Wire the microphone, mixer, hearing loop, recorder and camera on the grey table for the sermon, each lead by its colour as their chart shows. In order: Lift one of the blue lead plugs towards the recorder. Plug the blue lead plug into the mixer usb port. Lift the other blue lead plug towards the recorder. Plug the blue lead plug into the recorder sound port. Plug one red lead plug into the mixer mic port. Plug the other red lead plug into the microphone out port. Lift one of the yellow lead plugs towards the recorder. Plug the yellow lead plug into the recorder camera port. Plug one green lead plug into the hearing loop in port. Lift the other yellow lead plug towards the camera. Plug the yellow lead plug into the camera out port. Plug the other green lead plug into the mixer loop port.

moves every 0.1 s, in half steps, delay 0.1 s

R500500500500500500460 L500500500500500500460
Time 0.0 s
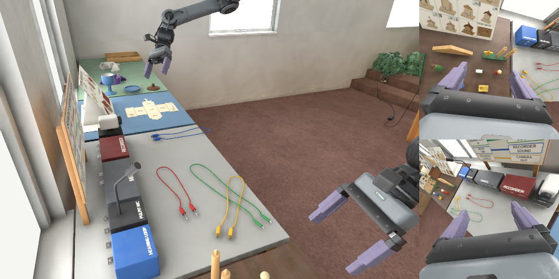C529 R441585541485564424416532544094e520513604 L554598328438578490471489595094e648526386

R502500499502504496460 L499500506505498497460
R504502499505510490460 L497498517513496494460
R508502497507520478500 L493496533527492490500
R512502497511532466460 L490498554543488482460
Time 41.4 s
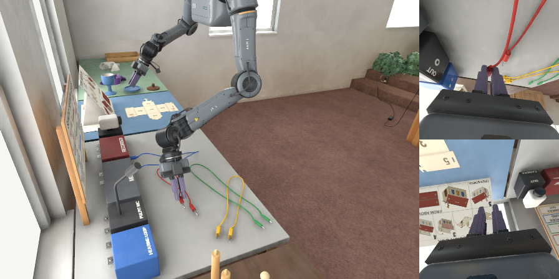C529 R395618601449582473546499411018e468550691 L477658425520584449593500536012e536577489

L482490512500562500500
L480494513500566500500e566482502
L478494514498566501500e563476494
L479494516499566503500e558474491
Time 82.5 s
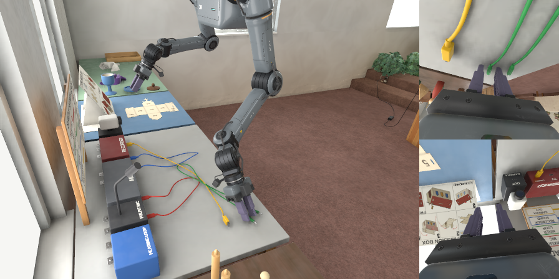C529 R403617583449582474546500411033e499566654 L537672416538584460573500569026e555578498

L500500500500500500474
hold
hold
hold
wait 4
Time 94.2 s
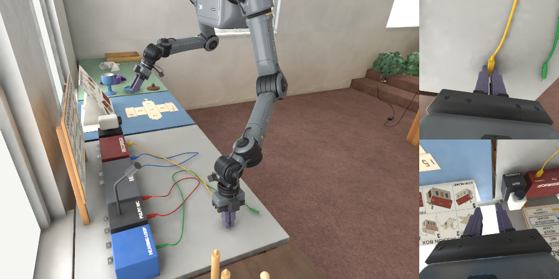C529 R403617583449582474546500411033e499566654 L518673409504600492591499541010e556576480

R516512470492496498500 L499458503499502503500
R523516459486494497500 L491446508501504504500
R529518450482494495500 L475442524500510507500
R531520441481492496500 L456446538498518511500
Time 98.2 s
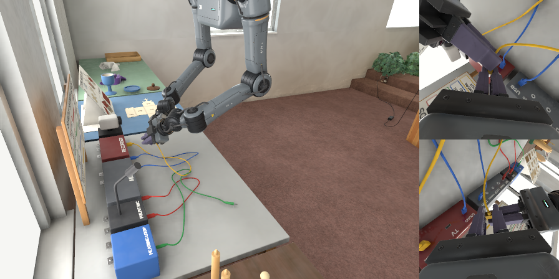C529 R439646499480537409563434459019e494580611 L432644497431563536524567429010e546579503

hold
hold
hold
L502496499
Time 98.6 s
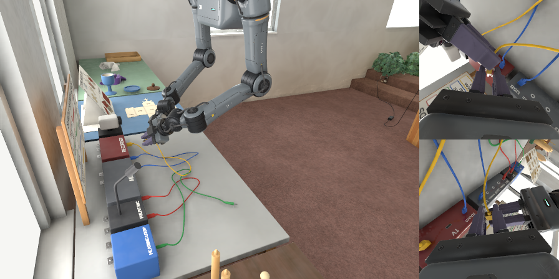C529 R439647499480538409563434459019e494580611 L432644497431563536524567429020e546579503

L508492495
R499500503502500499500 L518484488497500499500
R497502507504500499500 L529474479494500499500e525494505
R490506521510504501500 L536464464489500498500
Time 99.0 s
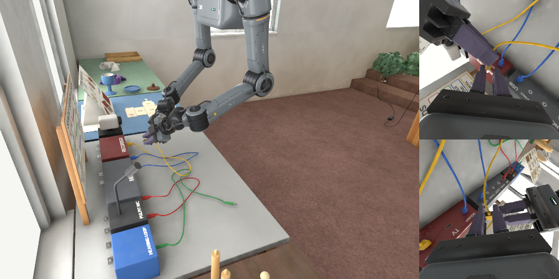C529 R439647500480538410562434458019e494580611 L435641495431564535525565428019e548579503

R478508543519510504500 L543458445480500494500
R465514571532516505500 L548456431468500492500
R452520596544520505500 L549454413459500489500
R445520613552524507500 L546452406454500487500
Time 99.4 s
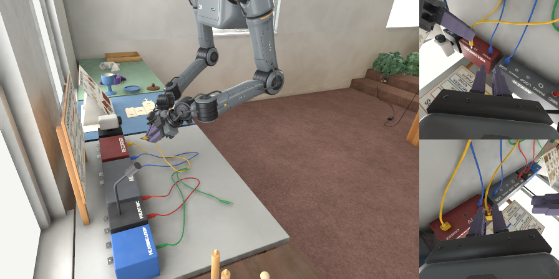C529 R433649512472554421559445441019e498579616 L445632482435573522527549417019e557577501

R438520621556528509500 L544452402451500487500e542486480
R439522623556528509500 L544456409452500486500e538486482
R440524616553526508500 L537462421459500489500
R440528594545522507500 L526470438468500492500
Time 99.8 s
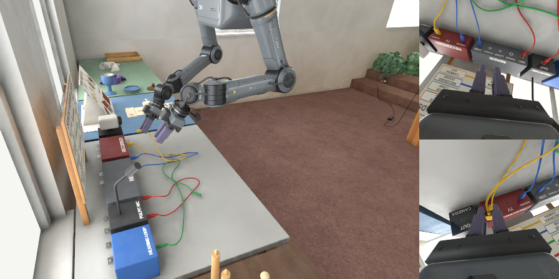C529 R420654538456578455547478415019e503578622 L455622461442582494530515406019e566574496

R442534564535516503500 L518480457480500494500
R446538535524510504500 L508488476488500496500
R452538507511506502500 L503494491
R466532496
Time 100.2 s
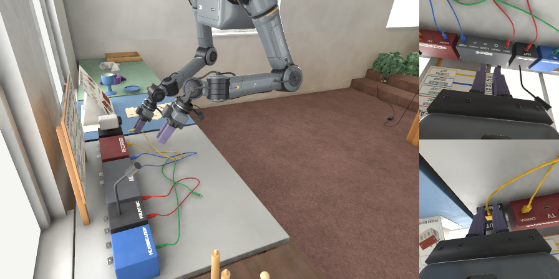C529 R408661550450584478538499408019e497579620 L458618453446582483530500405019e571572492

R478520493503500501500
R490510495 L500502500
R495502496500500500500
hold
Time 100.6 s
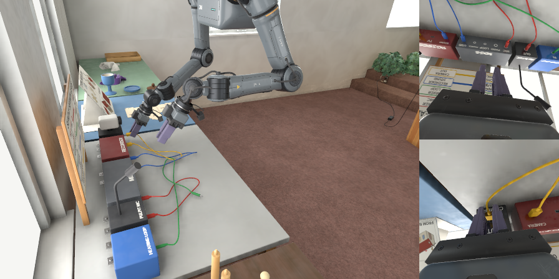C529 R404665549450584480538500407019e491580615 L458618453446582483530500405019e571572492

hold
hold
hold
hold
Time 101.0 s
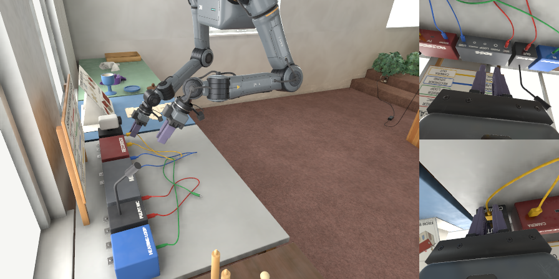C529 R404665549450584480538500407019e491580615 L458618453446582483530500405019e571572492

hold
hold
hold
hold
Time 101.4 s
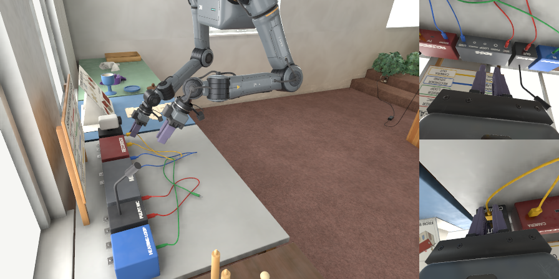C529 R404665549450584480538500407019e491580615 L458618453446582483530500405019e571572492

hold
hold
hold
hold
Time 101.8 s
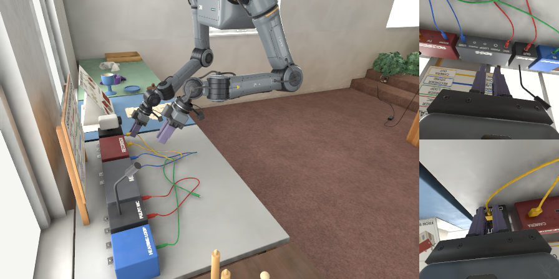C529 R404665549450584480538500407019e491580615 L458618453446582483530500405019e571572492

hold
hold
hold
hold
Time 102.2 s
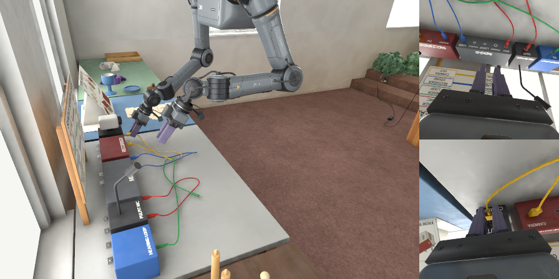C529 R404665549450584480538500407019e491580615 L458618453446582483530500405019e571572492

hold
hold
hold
hold
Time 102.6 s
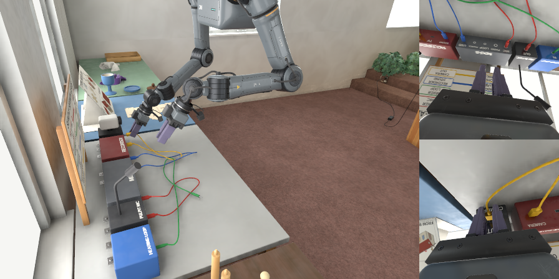C529 R404665549450584480538500407019e491580615 L458618453446582483530500405019e571572492

hold
hold
hold
hold
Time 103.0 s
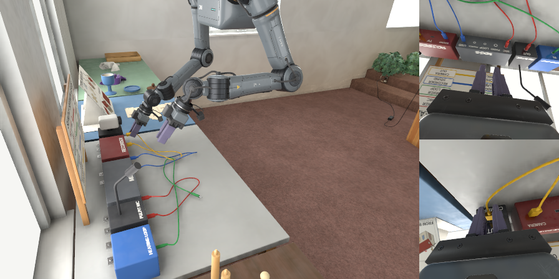C529 R404665549450584480538500407019e491580615 L458618453446582483530500405019e571572492

R497500499
R494498499
R491498497
R490500495
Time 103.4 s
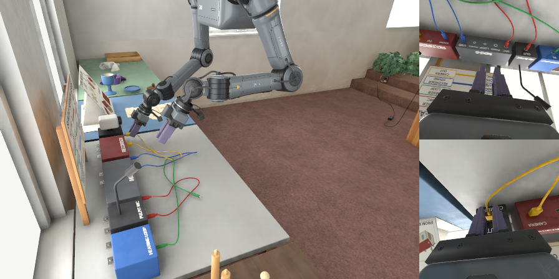C529 R403665549450584480538500407019e491580615 L458618453446582483530500405019e571572492

R490500495
R488498496
R487498494
R484496494
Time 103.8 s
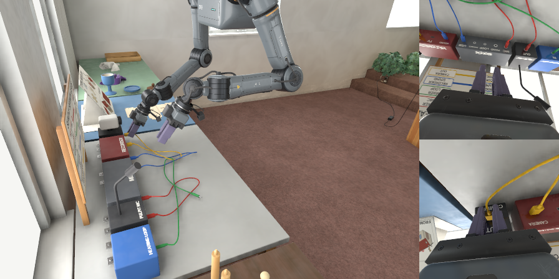C529 R402665548450584480538500407019e490581614 L458618453446582483530500405019e571572492

R481494493
R478494493
R475492490
R472492490
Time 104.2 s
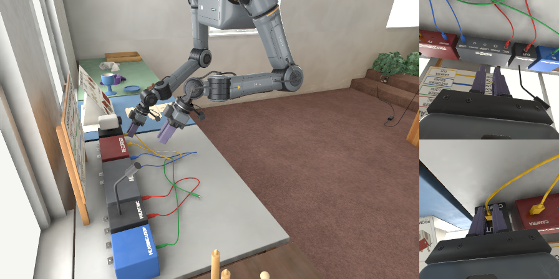C529 R401665547451585480538500407019e488581613 L459618453446582483530500405019e571572492

R472492490
R494498499500500500500
R494496499499500503500
hold
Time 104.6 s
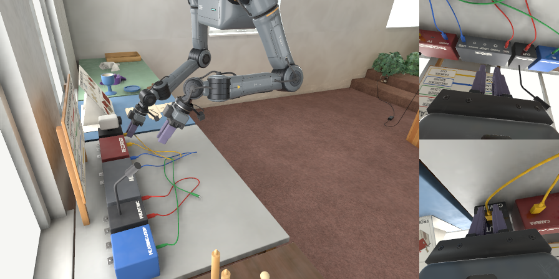C529 R400665547452585480538500408019e488581612 L458618453446582483530500405019e571572492

hold
hold
hold
R494496499498500501514
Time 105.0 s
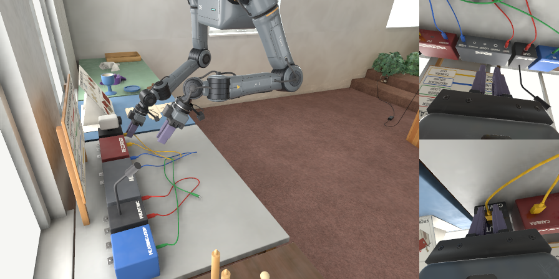C529 R400665547451585480538500408019e488581612 L458618453446582483530500405019e571572492

R493494500498500504500
hold
hold
hold
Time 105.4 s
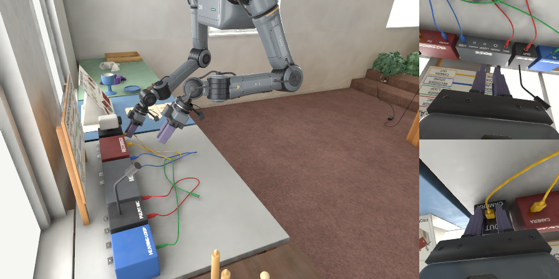C529 R399664547450584480538500408033e488581613 L458618453446582483530500405019e571572492

hold
hold
hold
R506492501
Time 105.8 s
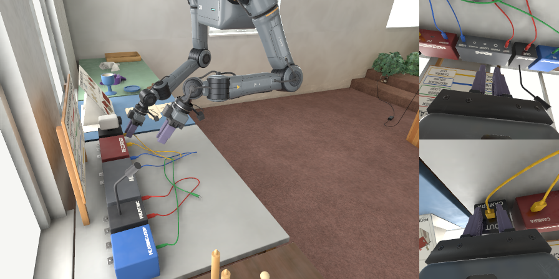C529 R399664547450584480538500408033e488581613 L458618453446582483530500405019e571572492

R509480503
R515464512
R516450521
R515434533498498501500
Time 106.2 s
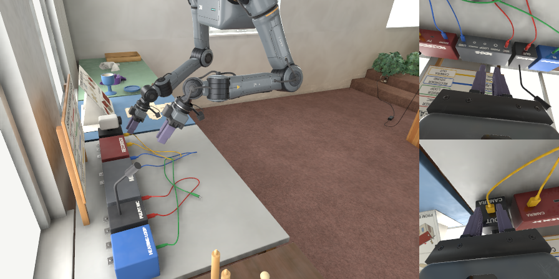C529 R402658549450584479538500408033e491580616 L458618453446582483530500405019e571572492

R512422547498496501500
R508416564499494503500
R503414574499494503500
R498414578499494503500
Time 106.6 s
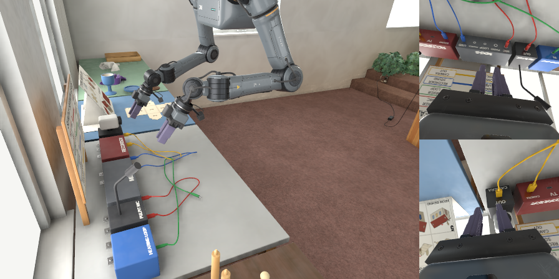C529 R404641560449583477541500409033e499577628 L458618453446582483530500405019e571572492

R496414579499494503500
R497424572498494501500
R496438560498494501500
R497454543
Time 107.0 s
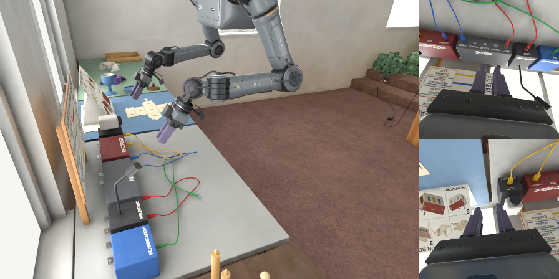C529 R404623577449582474545500411033e507572638 L458618453446582483530500405019e571572492

R499472527500498500500
R499488513
hold
R500500500
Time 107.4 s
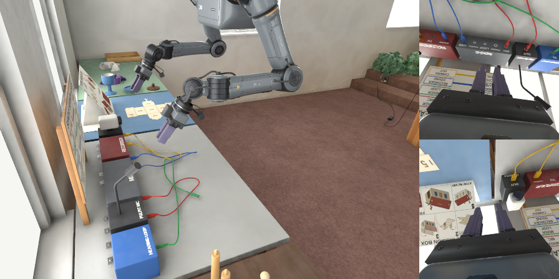C529 R404618582449582473547500412033e509571639 L458618453446582483530500405019e571572492

hold
B500501501
B501507506
B504518516
B506531529
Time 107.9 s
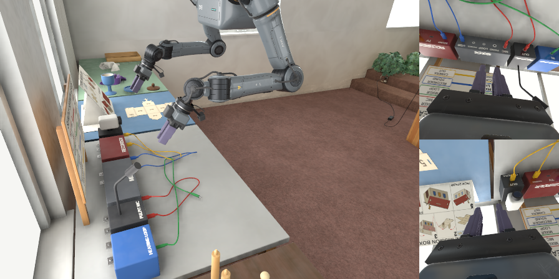C529 R404618581450582473547500412033e509571638 L459618452446582483531500405019e572572492

B508543539
B509552547
B509558552
B510560555
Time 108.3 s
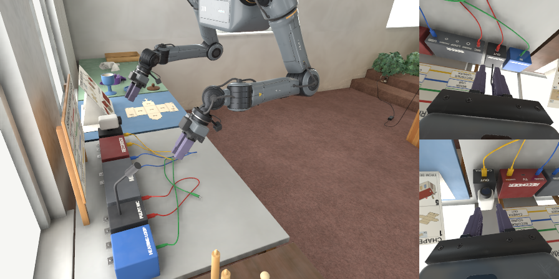C529 R405618550453582468557500418033e504571619 L475618429448582476542500409019e583572481

B510560555
B509557552
B508551546
B507542538
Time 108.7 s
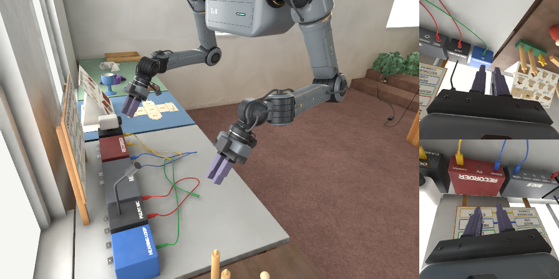C529 R417618501460582460571500429033e501571590 L507617394453582467557500418019e601572467

B506530529
B503518518
hold
hold
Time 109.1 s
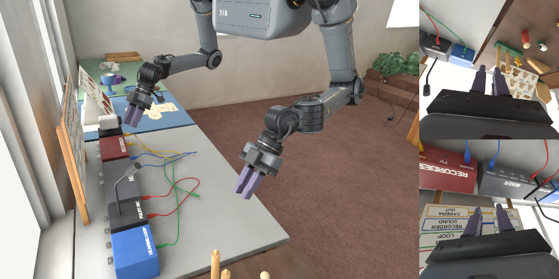C529 R424618481463582457576500435033e501571574 L522617382456582464563500423019e612572461

hold
hold
hold
hold
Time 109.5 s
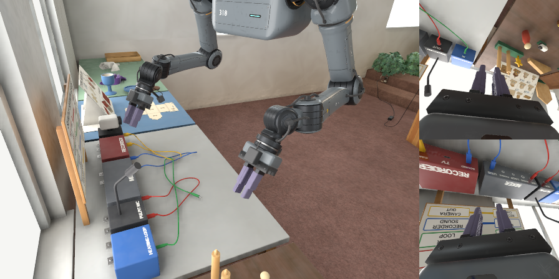C529 R423618482463582457576500435033e501571575 L521618383456582464563500423019e612572461

hold
R508506495500492500493
R522512486500482500500
R537520476500468500500
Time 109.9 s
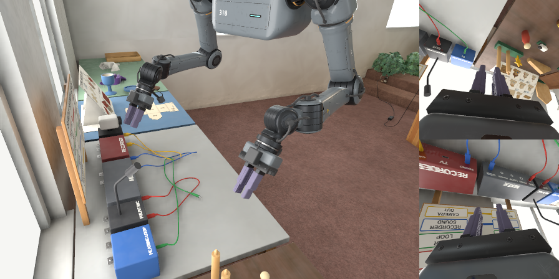C529 R424618482464582456577500437033e501571575 L522618383456582464563500423019e612572461

R551530469503456501500
R566540462503446501500
R576544455502436499500
R580546455502432499500
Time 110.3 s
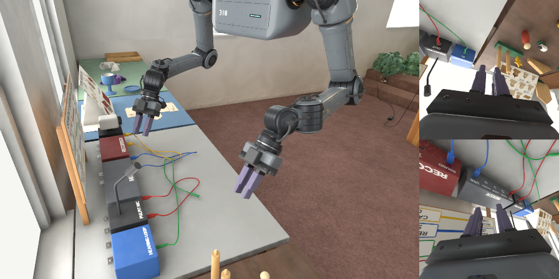C529 R435625475478583448593501464033e495571576 L522618383456582464563500423019e612572461

R579546456502432499500
R580546457502432499500
R580546457502432499500
R580546457502432499500
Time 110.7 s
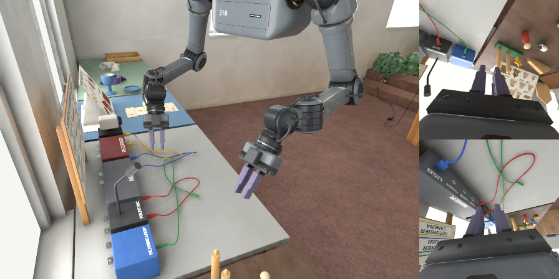C529 R455636464510584446598501521026e483573571 L522618383456582464563500423019e612572461

R579546460502432499500e455518427
R577546461502432499500
R576546462503436501500
R568552465503444501500
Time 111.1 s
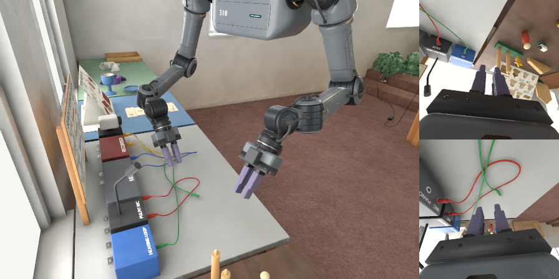C529 R472647455535584459575501566026e472577556 L522618383456582464563500423019e612572461

R558556472502456499500
R546554479502470499500
R533550485501484502500
R520540490501494502500
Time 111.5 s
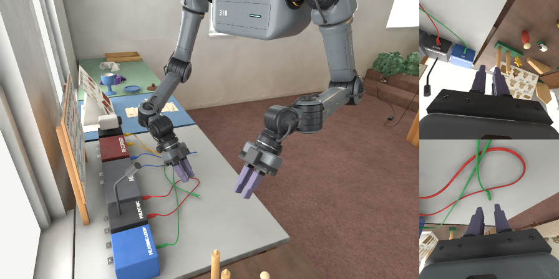C529 R483657450546584471553500585026e468578539 L522618382456582464563500423019e612572461

R509528496500498500500
R502514499
hold
R501498497
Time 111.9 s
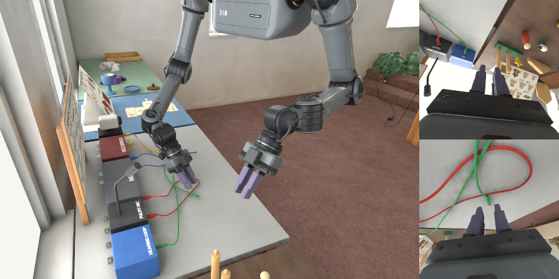C529 R486664448546585473551500586026e468578535 L522618383456582464563500423019e612572461

hold
hold
hold
R502506499
R505512497
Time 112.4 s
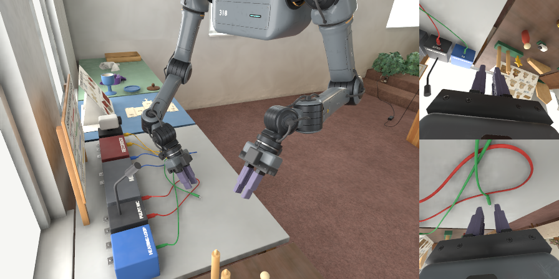C529 R486664448546585473551500586026e468578535 L522618383456582464563500423019e612572461

R510520493
R512528492
R511530495
R508526495
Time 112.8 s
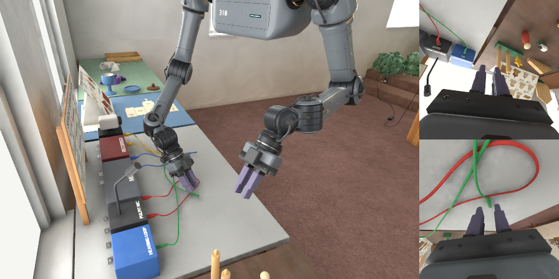C529 R487668447546584473551500586026e469578533 L522618383456582464563500423019e612572461

R507520496
R503512498
R500506500
hold
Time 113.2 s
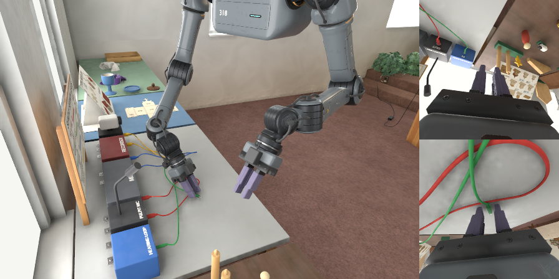C529 R489672446546584473551500586026e470578530 L522618383456582464563500423019e612572461

hold
R500500500500500500474
hold
hold
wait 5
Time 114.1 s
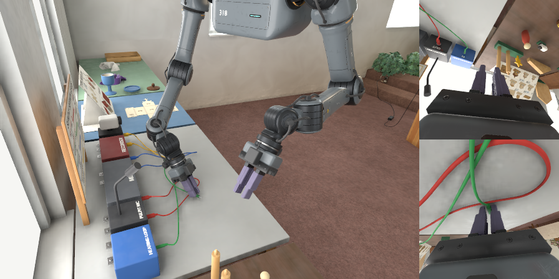C529 R489672446546584473551500586009e470578530 L522618383456582464563500423019e612572461

hold
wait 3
R500488500
R500476500
R498460501500502500500
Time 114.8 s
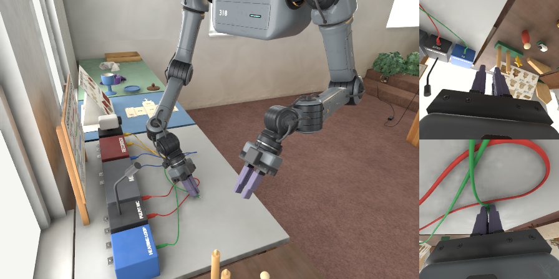C529 R489671446546584473551500586008e470578531 L522618383456582464563500423019e612572461

R496446501500506500500
R491444501500516500500e515504538
R484450501500528500500
R477466505500542500500
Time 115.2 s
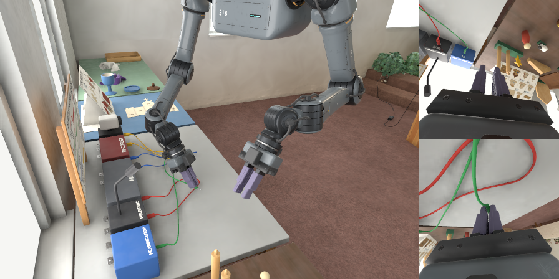C529 R488661446544585470556500583008e471579537 L521618382456582464563500423019e612572461

R468480506500554500500
R464490507499562498500
R461494506500566500500
R461496509500568500500
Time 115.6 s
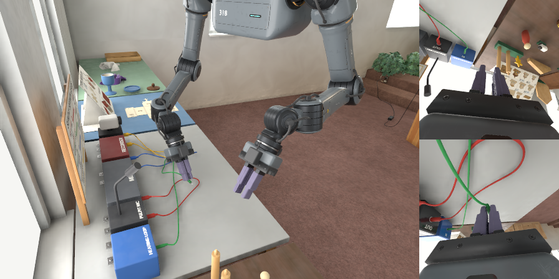C529 R481655447530585456583499556008e479579550 L522618383456582464563500423019e612572461

R461496509498568501500e567492544
R459498510499568503500
R458498513501568502500
R458496513501568502500
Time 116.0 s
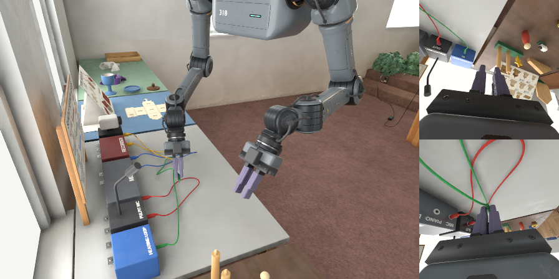C529 R473655449505585447600499508008e493578560 L522618383456582464563500423019e612572461

R458496513501568502500
R461496513501568502500
R460498516501568502500
R460498516501568502500
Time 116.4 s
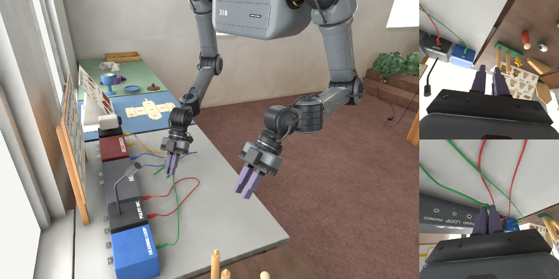C529 R463654453479585452591499458008e504577559 L522618383456582464563500423019e612572461

R462498518501566502500
R462502515501562502500
R462508511501556502500
R458518501501544502500
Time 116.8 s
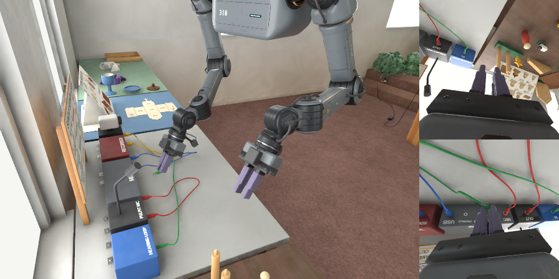C529 R456653456460585465564499424008e512577550 L522618383456582464563500423019e612571461

R456530495501530502500
R457534490500516500500
R464532488500506500500
R476522489
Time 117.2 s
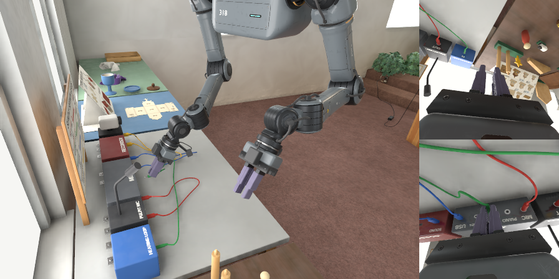C529 R445659456451585479539500408008e511578537 L522618382456582464563500423019e612571461

R486512493
R493506497
hold
hold
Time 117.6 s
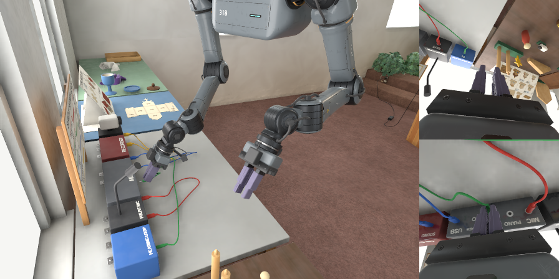C529 R441662455451585480538500408008e508579534 L522618383456582464563500423019e612571461

hold
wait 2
R496500498
R492498495
R490498495
